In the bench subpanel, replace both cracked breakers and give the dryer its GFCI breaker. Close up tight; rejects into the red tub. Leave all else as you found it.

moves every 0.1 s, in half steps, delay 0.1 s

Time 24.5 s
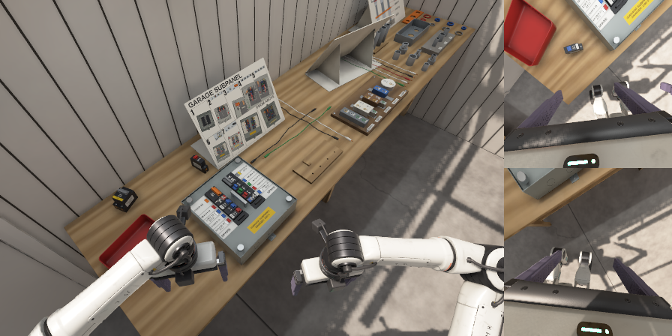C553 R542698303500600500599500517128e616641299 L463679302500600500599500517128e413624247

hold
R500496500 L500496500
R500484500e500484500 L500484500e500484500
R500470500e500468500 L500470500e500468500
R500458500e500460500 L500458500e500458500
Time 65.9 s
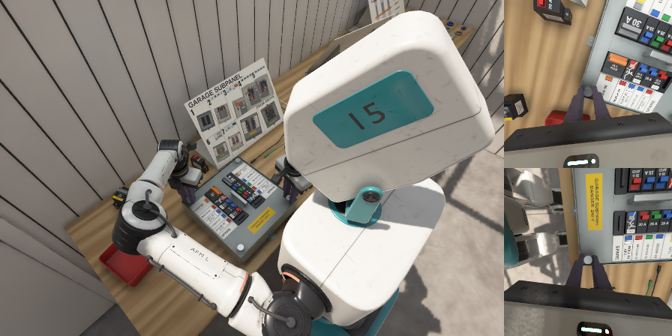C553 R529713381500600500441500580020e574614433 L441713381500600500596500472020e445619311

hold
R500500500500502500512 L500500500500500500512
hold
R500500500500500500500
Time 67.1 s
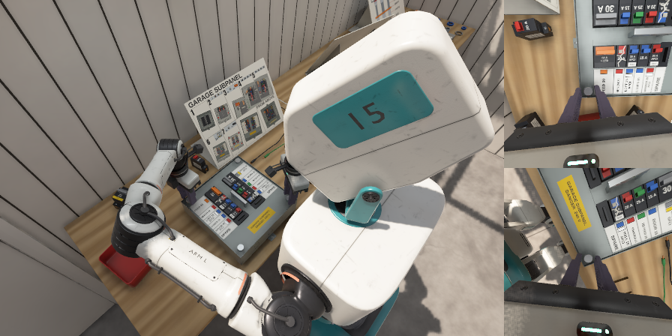C553 R529712381500600500473500596032e574613433 L441713381500600500580500440032e444620310

R494480510500616500500e512482497 L507480490498616501500
R488480518500616500500e513482496 L512480484498616501500
R480482526498616501500e513484496 L520482476500616500500
R474484534498614501500e512486497 L526484466500616500500
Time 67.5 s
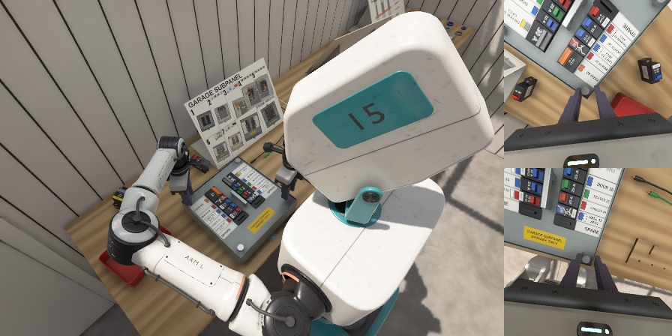C553 R527708384500600500565500576032e576609432 L443708378500600500494500400032e442620307

R467488545500614500500e508490498 L531488454500616500500
R463494552500614500500e501494496 L539494447499616498500
R456498558500614500500e497494497 L544498442498616499500
R453500561500616500500e488494495 L545498439498616501500
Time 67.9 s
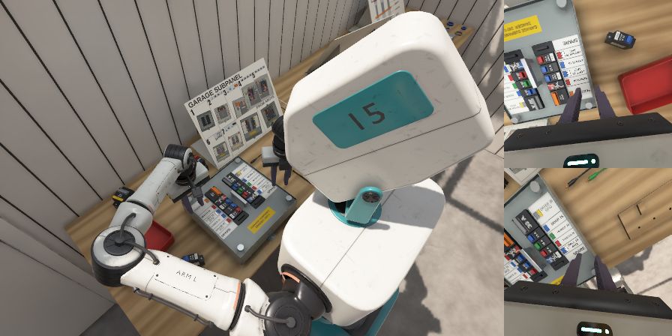C553 R520705395500600500600500498032e578607431 L450706368500600500419500442032e439620297

R450500560500616500500e481494493 L550500440500614500500
R447500556502614501500e474496491 L553502444499614498500
R444500551502614501500e470512496 L556502449498616499500
R441502548501614502500e466518497 L559502452498616499500
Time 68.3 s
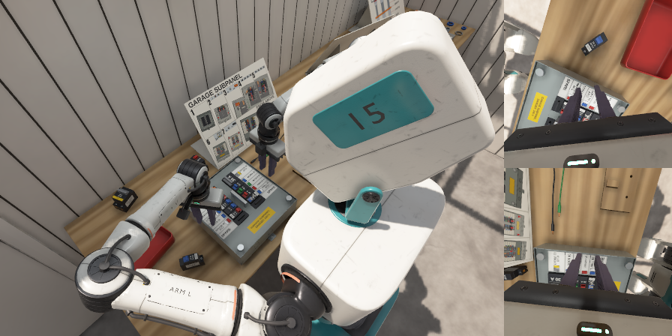C553 R509706408500600500562500422032e574606430 L462706355499600501403499526032e436620287

R438504547501614502500 L560502456498616499500
R437504543501614502500e456514490 L562502455498614501500e500498494
R437504541500614500500e456522490 L563504457498614501500e500496500
R440504538500614500500 L562506462498616499500e499504504
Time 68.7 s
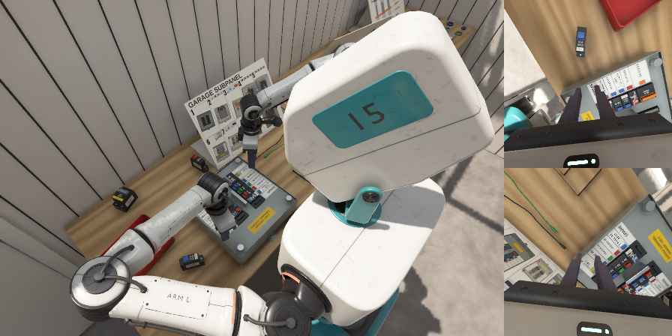C553 R495706417500600499480499402032e565610428 L475706345499600501459499591032e436620283

R449508531502614501500e461520488 L551510469498616499500e498508509
R459510524502614501500e471520492 L539512476498616499500e499508511
R474516518502614501500e477518494 L529514484498616499500e499512511
R483518513502616501500e485516498 L518518489500614500500e500514508
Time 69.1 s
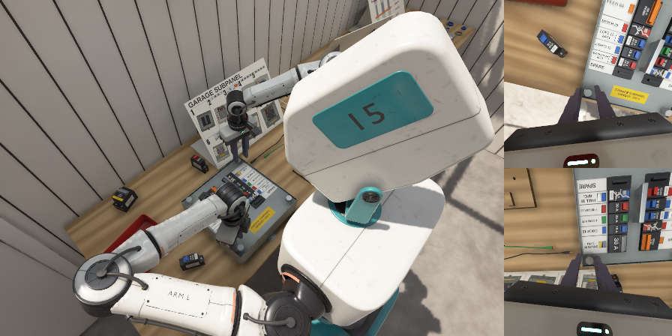C553 R485708424500600500412500453032e556614426 L485708338500600500545500590032e436621285

R490518507501616502500e489510497 L510518493500614500500e498512507
R493516504501614502500e494512500 L507518496498616501500e496512507
R498516501500614500500 L502516499498616501500e497510505
R500514500500616500500 L500514500500616500500e498510501
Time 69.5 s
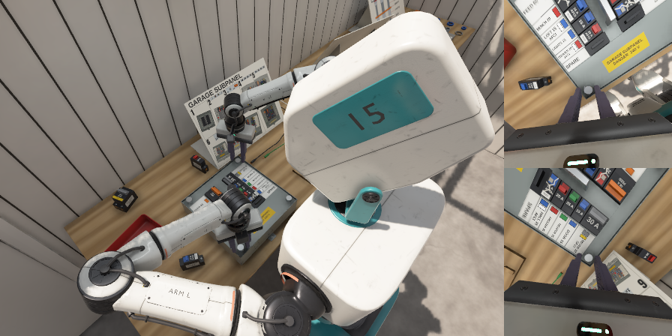C553 R483712425500600500407500537032e553618425 L487712337499600500597500523032e435624287

R498508501500616500500 L500510500500616500500e498506499
R500506500500606500500 L499506498498608501500e498502501
R501504502500566500500 L500502500498568501500
R500500500500524500500 L500502500500524500500
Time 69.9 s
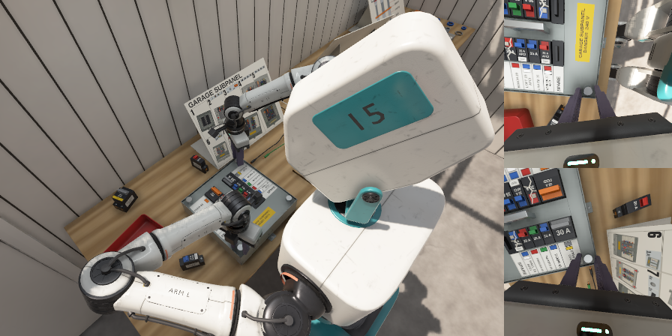C553 R483714425500600500462500593032e551616423 L487714337500600500584500445032e435626287

hold
L500500500
R500500500500498500481 L500498500500498500481
hold
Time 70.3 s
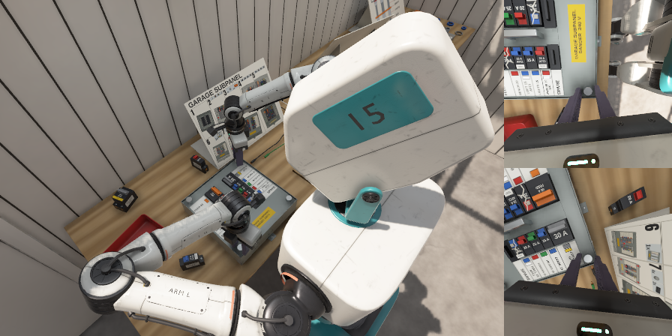C553 R483714425500600500467500594032e551615423 L487714337500600500581500442032e435626287

hold
hold
hold
hold
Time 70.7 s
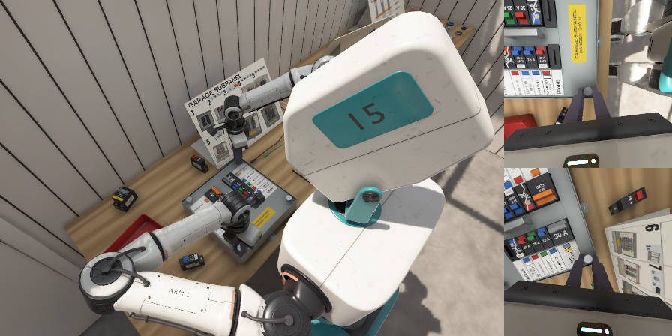C553 R483714425500600500466500594020e551615423 L487714337500600500581500442020e435626287

R500500500500492500500 L500500500500492500500
R500500500500450500500 L500500500500450500500
R500500500500406500490 L500500500500406500490e500496500
R500500500500386500500 L501500502500386500500
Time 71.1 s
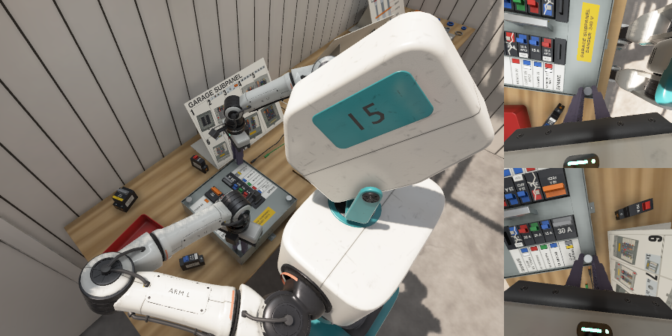C553 R483714425500600500443500582020e551616423 L487714337500600500594500465020e435626287

R501500498500382500500 L499500502500382500500
R501500498500382500500 L499500502500382500500
R501500498500382500500 L498500501502382501500e502498501
R503500497500382500500 L498500501502382501500
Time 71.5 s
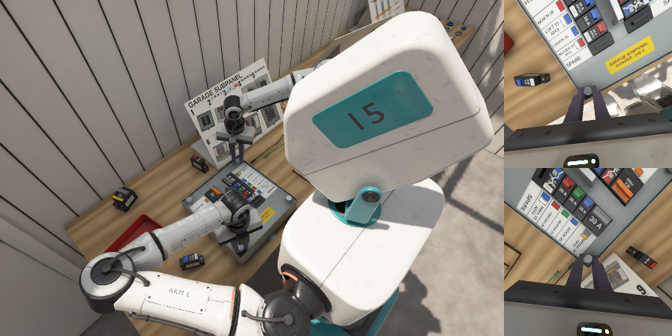C553 R482714426500600500400500508020e553620426 L488714337500600500586500551020e435626287

R503500497500382500500 L498500501500382500500
R506500498499382498500 L496500501500382500500e500500500
R506500498499382498500 L496500501501382502500
R506500498499382498500 L496500501501382502500
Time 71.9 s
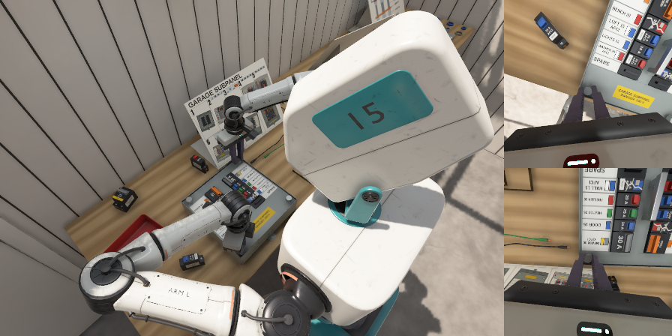C553 R482714425499600500432500427020e554624428 L488714337501600500514500599020e435626287

R506500498499382498500 L496500501501382502500e500498500
R506500500501382498500 L496500499501382502500
R506500500501382498500e501506502 L496500499501382502500
R507500502501382498500 L498500499501382502500
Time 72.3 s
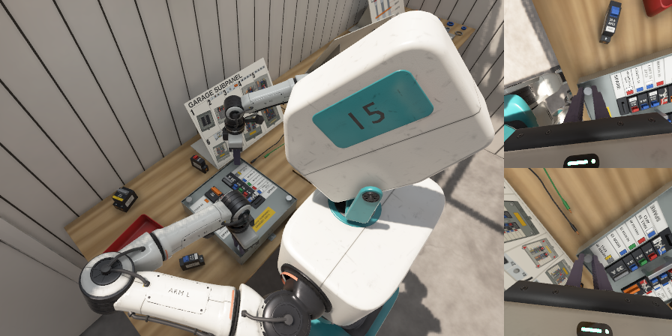C553 R482714425498600500515500401020e555627429 L488714337500600500432500573020e435626287

R507500502501382498500 L498500499500380500500e502498501
R507500502503382497500 L498500499500380500500
R507500502504384499500 L498500499500382500500
R505500503504384499500 L498500499500382500500e502500501
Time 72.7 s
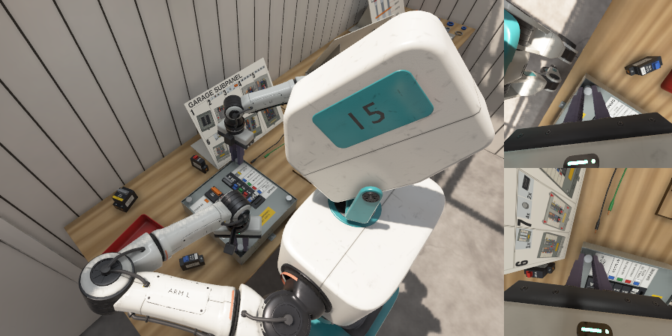C553 R482714425499600499586500450020e556629430 L488714337500600501400500492020e435627287

R505500505502382499500 L499500498498382501500
R505500505502382499500e501504502 L499500498500382500500
R504500505502382499500 L499500498500382500500
R504500505502382499500 L499500498500382500500e500500500
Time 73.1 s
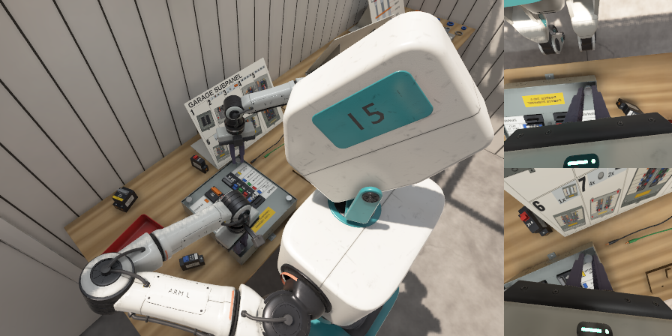C553 R482714425500600499593501536020e556631430 L487714337500600501444500417020e435627287

R503500503502382499500 L499500498500382500500
R501500504502382499500 L499500498500382500500
R501500504502390499500 L500500500500390500500e497498497
R501500504502432499500 L500500500500432500500
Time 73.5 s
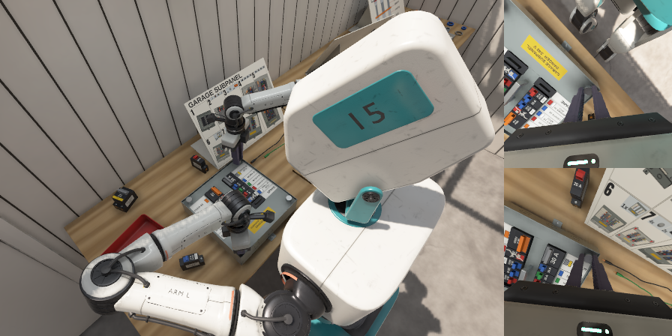C553 R483714425500600499531501595020e557633431 L487714337500600500529500404020e435628287

L500500500500476500500
R501500502
hold
R501500502502500499510 L500500500500500500510
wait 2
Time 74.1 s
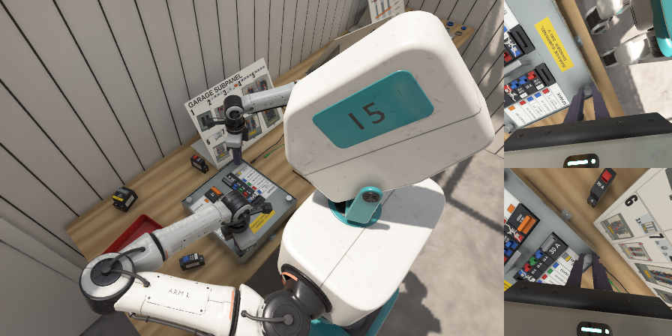C553 R483714425500600499511501599020e557634431 L487714337500600500548500412020e435627287

hold
hold
hold
R499500498500508500500 L500500500500510500500
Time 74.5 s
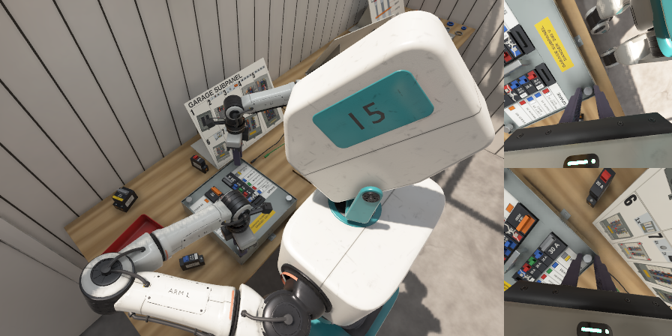C553 R483714425500600500511500599030e557633431 L487714337500600500548500412030e435627287

R500500500501550502500 L500500500500550500500
R500500500501594502500e498488499 L500500500500594500500
R500500500498614501500 L500500500500614500500
R499500498498618501500 L500500500500618500500e502492501
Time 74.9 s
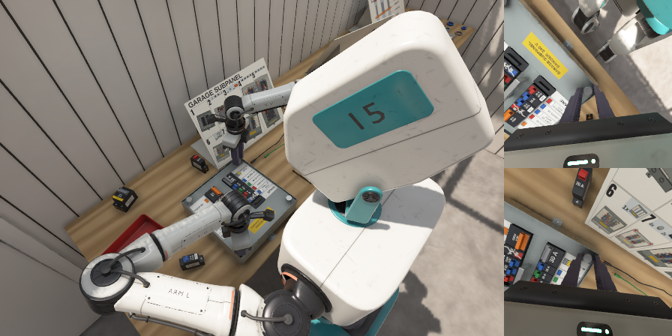C553 R483714425500600501546500589030e557632431 L487714337500600500513500401030e435627287

R500502500500618500500 L500500500500618500500
R500500500500618500500 L500500500500618500500
R499500498498618501500 L500500500500618500500
R499500498498618501500e497488497 L500500500500618500500e500498500
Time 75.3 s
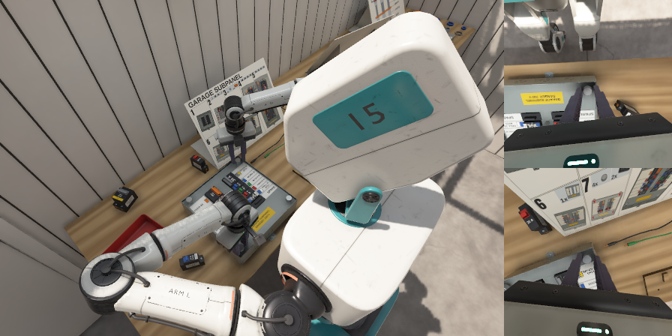C553 R483714425500600500598500519030e556631430 L487714337500600500431500428030e435627287

R500500500500618500500 L500500500500618500500
R498500501500618500500 L500500500500618500500
R500502500500618500500 L500500500500618500500e502494501
R500500500500618500500 L500500500500618500500
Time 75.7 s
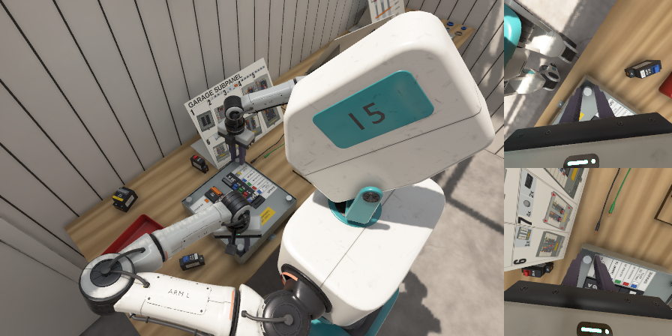C553 R483714425500600500583500444030e556629430 L487714337500600500400500498030e435627287

R500500500500618500500 L500500500498618501500
R500500500500618500500e499486496 L500502500498618501500
R500500500501618502500 L501500502500618500500
R500500500500618500500 L500500500500618500500e499498498
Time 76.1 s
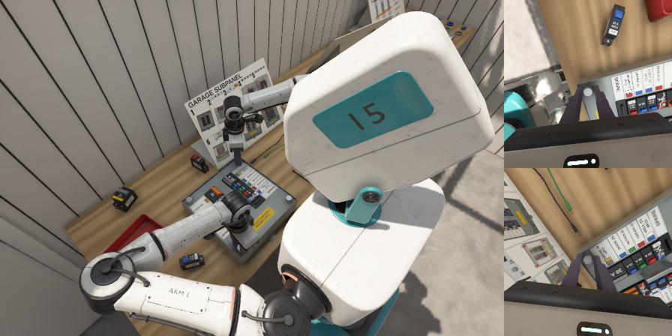C553 R483714425500600500508500400030e555627429 L487714337500600500436500577030e435627287

R500500500500618500500 L500500500500618500500
R499500498500616500500 L500500500500618500500e502496501
R500500500500616500500e496482493 L500500500498618501500
R500500500500618500500 L500500500498618501500
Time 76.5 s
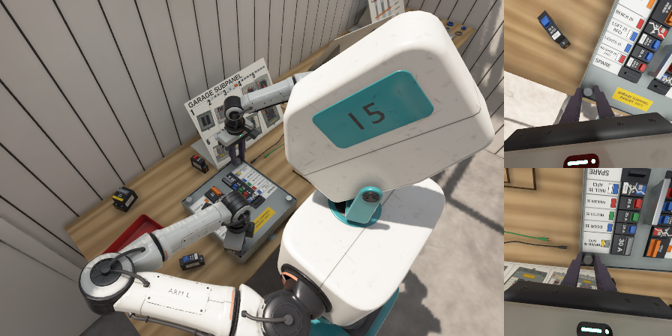C553 R483714425500600500420500440030e554624428 L487714337500600501531499595030e435626287

R500500500500618500500 L500500500500616500500
R500502500500618500500 L500500500500616500500e499500498
R500500500500618500500 L500500500500618500500
R500500500500618500500e492478488 L500500500500618500500e502496501
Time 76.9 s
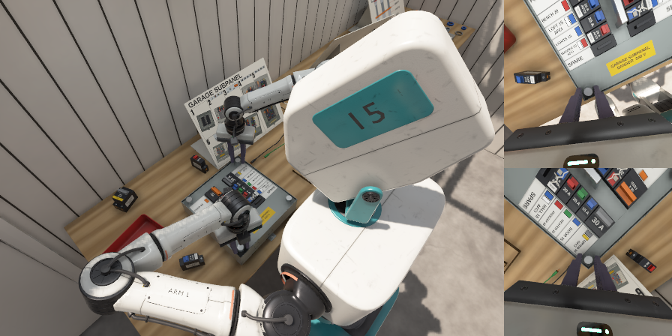C553 R483714425500600500403500525030e553621426 L487714337500600500594500535030e435626287

R500500500500618500500 L500502500500618500500
R500500500500610500500 L499500498501610502500
R500500500500568500500 L498500501501568502500
R500500500500524500500 L500500500498524501500
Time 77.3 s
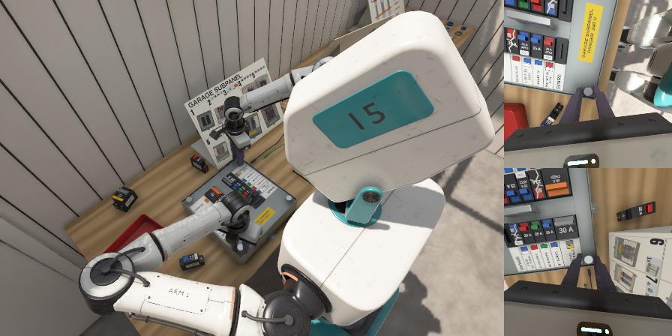C553 R483714425500600500457500590030e551617424 L487714337500600501587500451030e435626287

hold
R500500500 L500500500500500500500
R500500500500498500486 L500500500502500499486
hold
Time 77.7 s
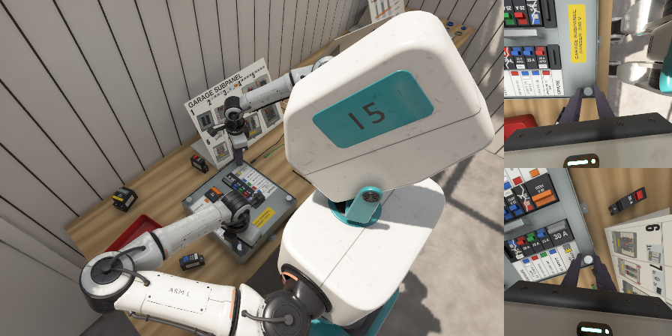C553 R483714425500600500467500594030e551616423 L487714337500600500581500442030e435626287

hold
hold
hold
hold
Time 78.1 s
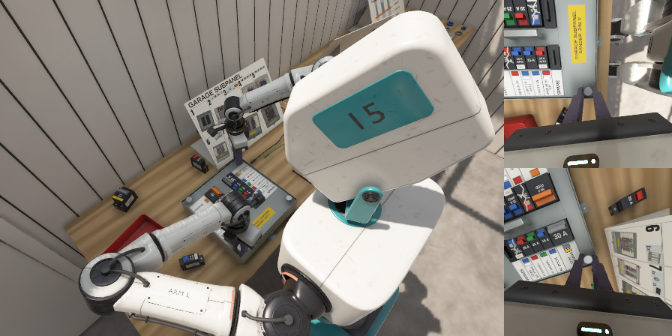C553 R483714425500600500466499594021e551616424 L488714337500600500581500442021e435626287

R501500498500492500494 L498500501500492500500
R501500498500450500500 L498500501500450500494e503496503
R501500498500406500500 L498500501500404500500
R501500498499386498500 L498500501500384500500
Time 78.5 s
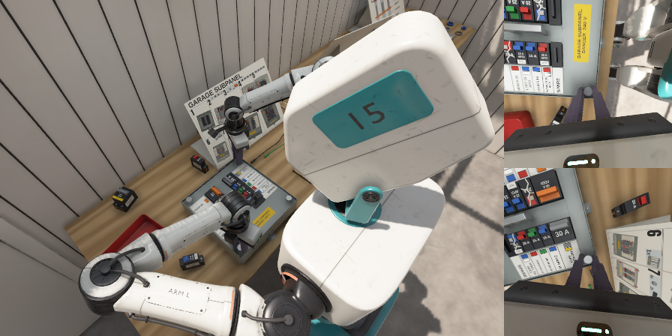C553 R483714425500600501460499592021e552617424 L488714337500600500585500448021e435626287

R501500498499382498500 L498500501500382500500e504498505
R501500498500380500500 L498500501500382500500
R501500498500380500500 L498500501500380500500
R501500498499380498500 L498500501500380500500e500500500
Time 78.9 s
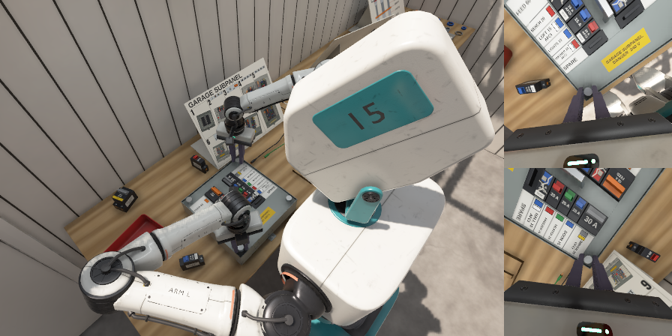C553 R482714425500600501402499520021e553621426 L488714337500600500592500540021e435626287

R503500497499380498500 L498500501500380500500
R503500497499380498500e504512505 L498500501500380500500
R503500497499380498500 L498500501500380500500
R503500497499382498500 L498500501501380502500e498498499
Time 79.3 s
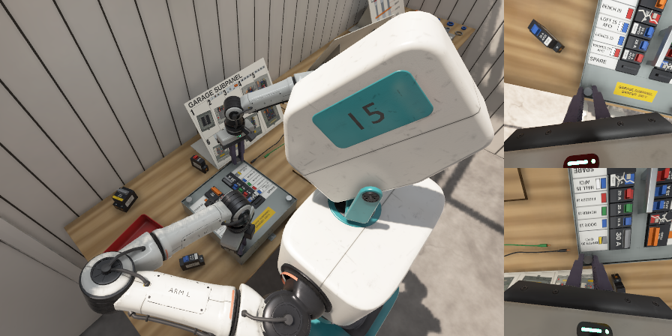C553 R482714425499600500417500444021e554624428 L488714337500600500536500593021e435626287

R503500497499382498500 L498500501501382502500
R504500499501380498500 L498500499501382502500e500498500
R504500499501380498500 L498500499500380500500
R504500499502380499500e503506503 L498500499500380500500
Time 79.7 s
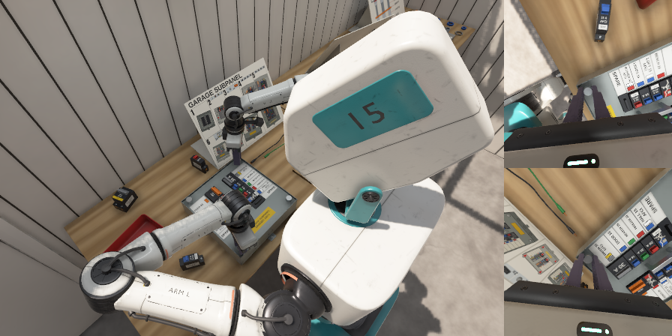C553 R482714425499600500503500400021e555627429 L488714337500600500441500581021e435626287

R504500499500380500500 L498500499501382502500
R504500499499380498500 L498500499501382502500e500496500
R504500499501382498500 L498500499501380502500
R504500501501382498500 L498500499500380500500
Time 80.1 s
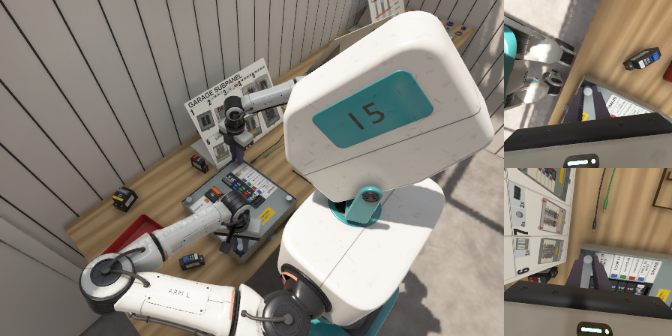C553 R482714425499600500580501440021e556629430 L488714337500600500400500504021e435627287

R504500501501380498500 L498500499500382500500e502496501
R502500501499380498500 L499500498500382500500
R502500499499380498500e500504500 L499500498500382500500
R502500499502382499500 L499500498500382500500
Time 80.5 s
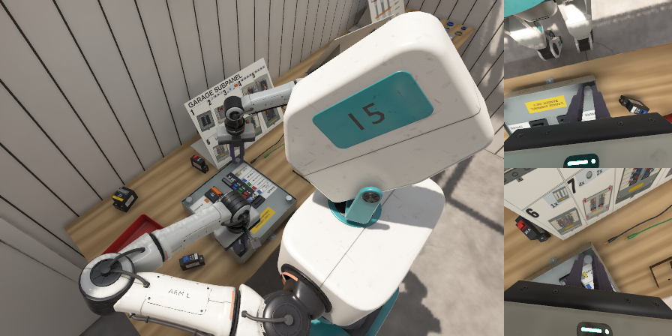C553 R482714425499600500597501525021e556632430 L488714337500600501435501424021e435627287

R502500499502382499500 L500500500500382500500
R502500499502382499500 L500500500500382500500e501498502
R502500499501390498500 L500500500500390500500
R502500499499432498500 L500500500500432500500
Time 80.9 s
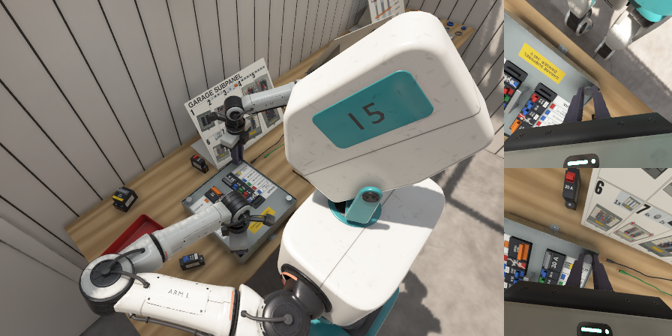C553 R482714425499600500541500591021e557633431 L487714337500600500519500402021e435627287

R502500499500476500500 L500500500500476500500
hold
hold
R502500499499500498510 L500500500500500500510
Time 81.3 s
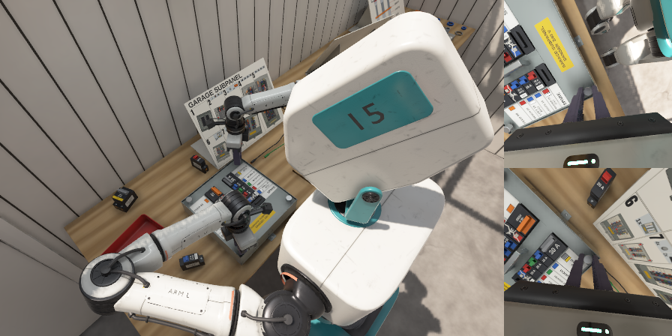C553 R483714425499600500511500599021e557634431 L487714337500600500548500412021e435627287

hold
hold
R502500499500502500500
hold
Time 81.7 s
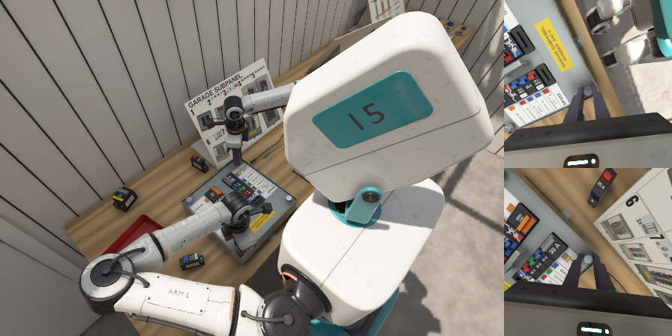C553 R483714425500600500510500599027e557634431 L487714337500600500548500412021e435627287

hold
R498500501500508500500 L500500500500510500500
R498500501500550500500 L500500500500550500500
R500500500500594500500e497488497 L500500500500594500500e500496500
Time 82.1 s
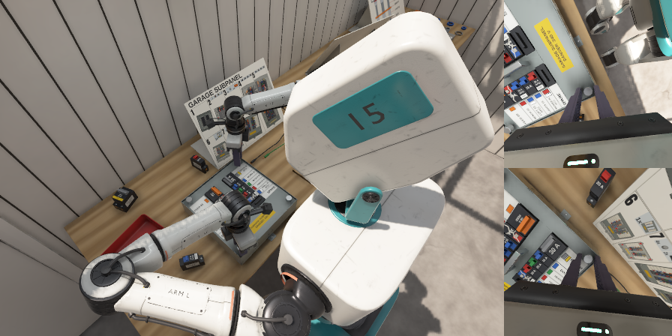C553 R483714425500600500513500599031e557634431 L487714337500600500545500411031e435627287

R500498500500614500500 L500500500500614500500
R499498498500618500500 L500500500500618500500
R500500500500618500500 L500500500500618500500e503498503
R500500500500618500500 L498500501500618500500
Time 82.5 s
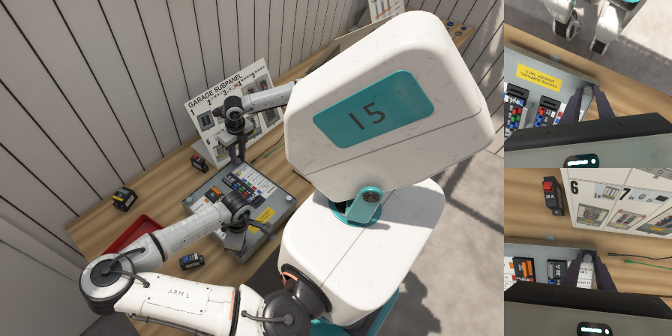C553 R483714425500600500573500568031e556632430 L488714337500600500479500402031e435627287

R500500500498618501500 L500500500500618500500
R500500500498618501500 L500500500500618500500e503498503
R500500500500618500500e499484496 L500500500500618500500
R500500500500618500500 L500500500500618500500
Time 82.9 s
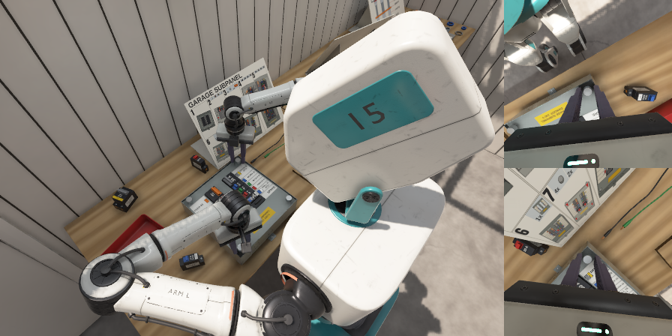C553 R483714425500600500597500475031e556631430 L487714337500600500406500465031e435627287

R499500498500618500500 L500500500500618500500
R500500500500618500500 L500500500500618500500e503498503
R500500500501618502500 L500500500500618500500
R500500500501618502500 L500500500500618500500
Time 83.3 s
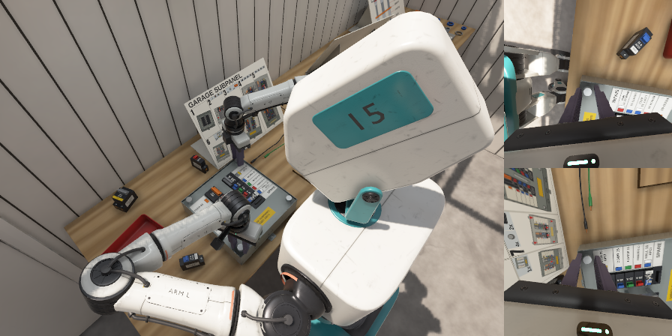C553 R483714425500600500541500409031e555628429 L487714337500600500414500552031e435626287

R500500500500618500500 L500500500500618500500e500500500
R500500500500618500500 L500500500500618500500
R500498500500618500500e496482493 L500500500500618500500e503496503
R500500500500618500500 L500500500498618501500
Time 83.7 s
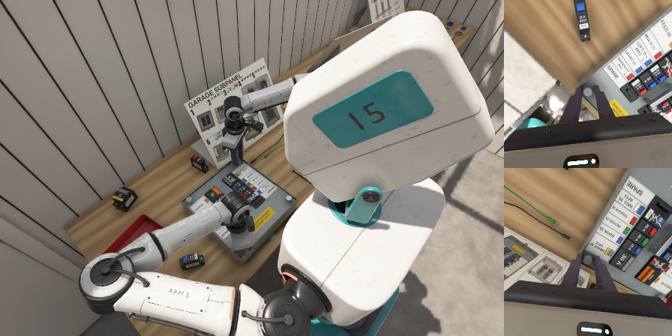C553 R483714425500600500454500411031e555626429 L487714337500600501487499599031e435627287

R500500500500618500500 L500500500498618501500
R500500500500618500500 L500502500500618500500e500498500
R500500500500616500500 L500500500500618500500
R500500500500616500500 L500500500500618500500
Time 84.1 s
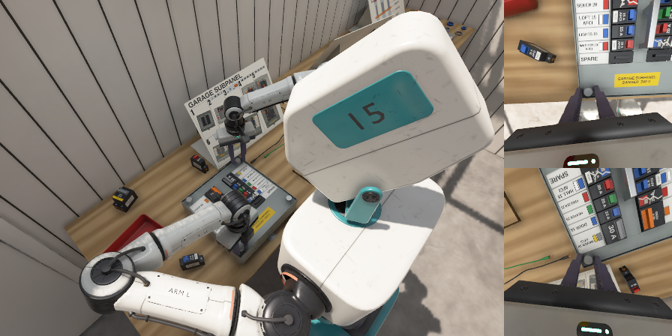C553 R483714425500600500402500481031e554622427 L487714337500600500570500572031e435626287

R500500500500618500500e495480489 L500500500500616500500e503498503
R500500500500618500500 L500500500500616500500
R500498500500618500500 L499500498501618502500
R500500500500610500500 L499500498501610502500
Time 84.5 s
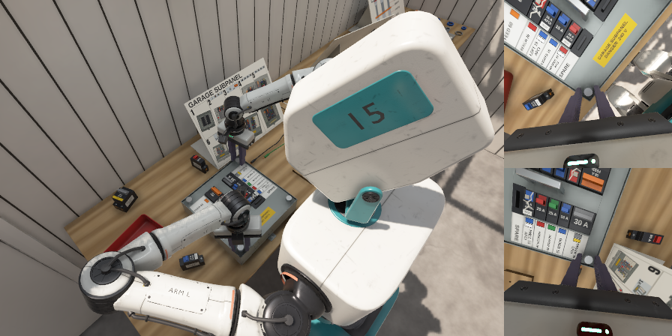C553 R483714425500600500417500556031e552619425 L487714337500600500600500502031e435626287

R500500500500568500500 L500500500498568501500e501494504
R500500500500524500500 L500500500498524501500
L499500502500504500500
L500500500
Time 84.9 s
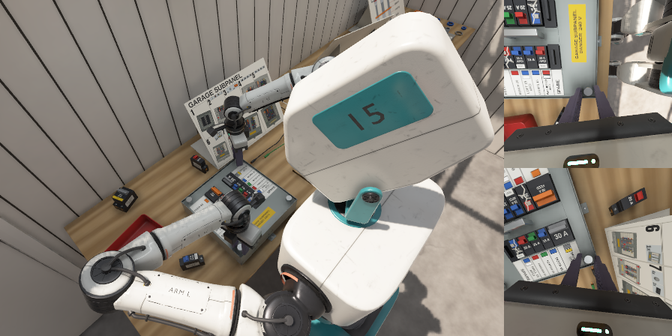C553 R483714425500600500467500594031e551617424 L487714337500600500581500442031e435626287

R500500500500498500485 L500500500500500500485
hold
hold
hold
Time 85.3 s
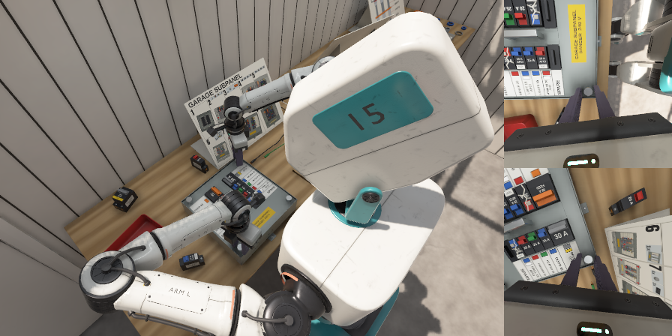C553 R483714425500600500466500594029e552617424 L487714337500600500581500441031e435626287

hold
hold
R501500498500492500494 L498500501500490500500
R501500498500450500500 L498500501500450500494
